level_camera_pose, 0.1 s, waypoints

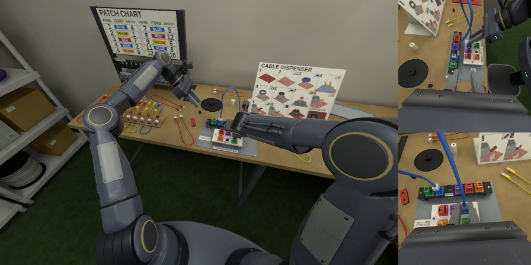R 180 507 497, 16 75 64, 97 0 -23, 16. L -8 406 570, 65 75 -15, -23 0 -97, 28. Base. Camera 594, 0 73 68, 100 0 0
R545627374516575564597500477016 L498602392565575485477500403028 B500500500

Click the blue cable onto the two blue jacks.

R545627374516575564597500477000
